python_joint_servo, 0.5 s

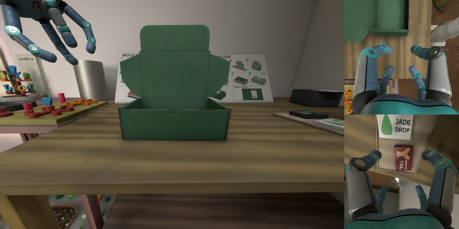R joints 98 102 -91 111 -73 87 -39, 378 -468 97, -1 -1 -100, -42 -91 1, 97, tips 0 -55 123, 55 0 123, 0 55 123, -55 0 123. L joints 107 79 -84 112 -50 68 -83, 410 188 176, 1 -47 -89, -71 -62 32, 50, tips 0 32 123, 32 0 123, 0 -32 123, -32 0 123. Torso joints 388. Base. Head 0 17. Camera 171 0 125, 96 0 -30, 0 -100 0
right.servo_j([1.702, 1.788, -1.587, 1.929, -1.269, 1.518, -0.682])
right.gripper.move(0.097)
right.move_thumb(0.000, -0.055, 0.123)
right.move_index(0.055, 0.000, 0.123)
right.move_middle(0.000, 0.055, 0.123)
right.move_ring(-0.055, 0.000, 0.123)
left.servo_j([1.865, 1.376, -1.460, 1.961, -0.870, 1.186, -1.455])
left.gripper.move(0.050)
left.move_thumb(0.000, 0.032, 0.123)
left.move_index(0.032, 0.000, 0.123)
left.move_middle(0.000, -0.032, 0.123)
left.move_ring(-0.032, 0.000, 0.123)
torso.move(0.388)
base.move(0.000, 0.000, 0.000)
head.move(-0.001, 0.300)

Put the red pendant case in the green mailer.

right.servo_j([1.606, 1.775, -1.624, 1.947, -1.324, 1.394, -0.699])
right.gripper.move(0.094)
right.move_thumb(0.000, -0.053, 0.123)
right.move_middle(0.000, 0.054, 0.123)
right.move_ring(-0.054, 0.000, 0.123)
left.move_thumb(0.000, 0.031, 0.123)
left.move_index(0.032, 0.000, 0.124)
